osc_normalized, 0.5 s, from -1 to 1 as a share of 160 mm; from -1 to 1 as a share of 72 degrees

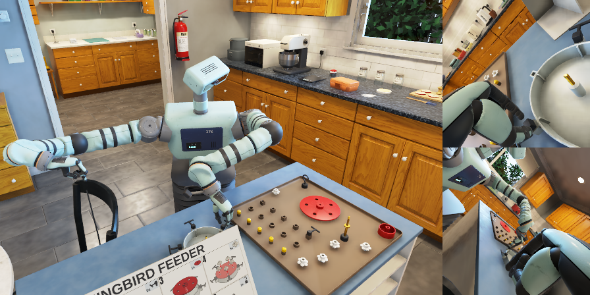R 481 -411 201, 0 43 -90, -1 90 43, 0, tips 18 37 67, 15 40 105, 5 37 63. L 580 53 56, -3 3 -100, -67 -74 -1, 8, tips 12 -23 104, 13 -49 105, 5 -38 53. Base. Camera 1383 -22 752, -89 8 -45, 9 100 -1

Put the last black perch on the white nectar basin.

[0.000, 0.003, 0.001, 0.000, 0.000, 0.000, 1.00, 0.000, 0.000, 0.000, 0.000, 0.000, 0.000, 0.000, 0.000, 0.000, 0.092, 0.574, 0.112, -0.010, -0.007, -0.081, 0.66, -0.001, 0.010, 0.000, -0.001, -0.050, 0.000, 0.000, 0.006, 0.050, 0.000, 0.000, 0.000]
